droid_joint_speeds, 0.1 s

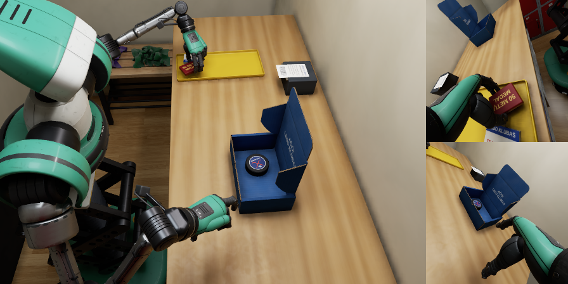R joints 18 41 21 134 71 -95 -6, 421 -265 1024, 16 10 -98, 80 57 19, 96, tips 15 -12 123, 24 102 126, 6 106 126, -10 40 66, -21 39 59. L joints 1 58 31 90 93 -98 -71, 390 490 896, 1 -1 -100, -46 89 -1, 51, tips 15 -12 124, 23 -78 125, 7 -78 125, -10 -40 61, -21 -40 56. Torso joints 229. Base. Camera 398 -630 1775, 4 63 -78, 100 -6 0

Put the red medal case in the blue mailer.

[0.00, 0.00, -0.01, 0.00, 0.00, 0.00, 0.00, 0.00, 0.000, 0.000, 0.000, 0.000, 0.000, 0.000, 0.000, 0.000, 0.000, 0.000, 0.000, 0.000, 0.000, 0.000, 0.000, 0.17, 0.21, 0.08, 0.04, 0.18, -0.21, 0.24, 0.62, 0.000, 0.000, 0.000, 0.000, 0.000, 0.000, 0.000, 0.000, 0.000, 0.000, 0.000, -0.009, 0.000, 0.000, 0.000, 0.000, 0.000, 0.000, 0.00]
